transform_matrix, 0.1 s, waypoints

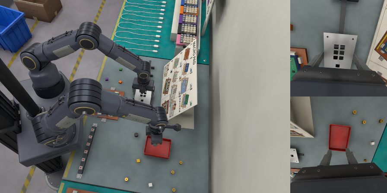R 474 -343 927, 1 0 -100, -35 -94 0, 46. L 539 -30 827, 0 0 -100, 86 -51 0, 95. Base. Camera 269 -674 1912, 21 49 -85, 93 -37 2
right matrix: 0.938 -0.347 0.005 0.474 -0.347 -0.938 0.002 -0.343 0.004 -0.004 -1.000 0.927; gripper: 0.046
left matrix: 0.509 0.861 0.000 0.539 0.861 -0.509 -0.001 -0.030 -0.001 0.000 -1.000 0.827; gripper: 0.095
base: 0.000 0.000 0.000

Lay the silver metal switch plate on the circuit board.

right matrix: 0.937 -0.350 0.004 0.473 -0.350 -0.937 0.003 -0.344 0.002 -0.004 -1.000 0.927
left matrix: 0.509 0.861 -0.003 0.539 0.861 -0.509 0.002 -0.030 0.000 -0.004 -1.000 0.847; gripper: 0.085
base: 0.000 -0.001 0.001
